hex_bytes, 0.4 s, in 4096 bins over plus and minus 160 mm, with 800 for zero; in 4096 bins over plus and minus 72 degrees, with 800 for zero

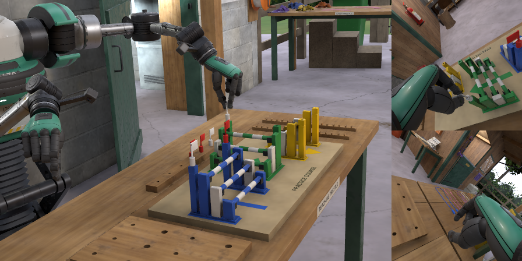R -303 373 969, 9 91 -41, 18 -42 -89, 12, tips 15 28 124, 15 66 125, 6 43 74, -10 40 66, -21 39 60. L 72 364 1402, 4 100 -5, -92 6 38, 0, tips 15 -35 125, 17 -50 125, 7 -45 63, -10 -43 56, -22 -42 51. Base. Camera 1345, -2 30 95, 100 6 0

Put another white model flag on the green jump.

800800800800800800E128008008008008008008008008008008008008008008007E78416BB800800800D487FE8A48057D97227F980081B85980481284880881A83E800800800
